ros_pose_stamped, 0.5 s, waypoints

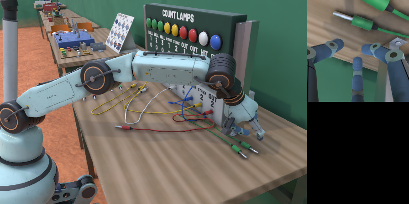R 650 -442 48, 54 -3 -84, 11 99 4, 29, tips 0 -35 147, 13 8 146, -15 8 147. Base. Camera 113 -923 473, 35 83 -43, 91 -41 -3
pose: {position: {x: 0.6497, y: -0.4416, z: 0.0480}, orientation: {x: 0.057, y: 0.958, z: 0.003, w: 0.281}}
gripper: {position: 0.0287}
thumb: {thumb_x: 0.0000, thumb_y: -0.0346, thumb_z: 0.1467}
index: {index_x: 0.0134, index_y: 0.0077, index_z: 0.1465}
middle: {middle_x: -0.0149, middle_y: 0.0081, middle_z: 0.1469}
base: {forward: 0.0000, left: 0.0000, turn_left: 0.000}

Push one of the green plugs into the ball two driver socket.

pose: {position: {x: 0.6497, y: -0.4415, z: 0.0300}, orientation: {x: 0.057, y: 0.958, z: 0.003, w: 0.281}}
gripper: {position: 0.0273}
thumb: {thumb_x: 0.0000, thumb_y: -0.0356, thumb_z: 0.1466}
index: {index_x: 0.0118, index_y: 0.0069, index_z: 0.1462}
middle: {middle_x: -0.0137, middle_y: 0.0073, middle_z: 0.1468}
